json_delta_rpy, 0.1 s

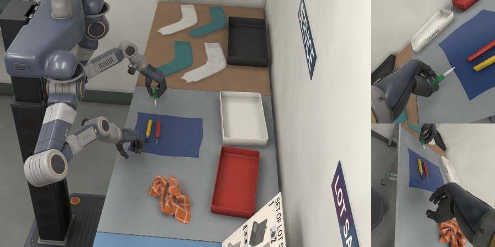R 260 -119 883, 18 1 -98, 56 82 11, 24, tips 15 27 124, 21 66 126, 4 66 125, -13 67 122, -27 69 109. L 308 280 865, 0 0 -100, -100 -2 0, 10, tips 15 -34 124, 22 -60 126, 4 -59 125, -13 -57 121, -28 -56 109. Base. Camera 508 -1517 2175, -3 78 -63, 100 7 4

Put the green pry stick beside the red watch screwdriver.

{"left": {"position": {"x": 7.5, "y": -21.0, "z": 1.0}, "rotation": {"roll": -0.1, "pitch": 0.2, "yaw": -0.9}, "grip": 0.00}}
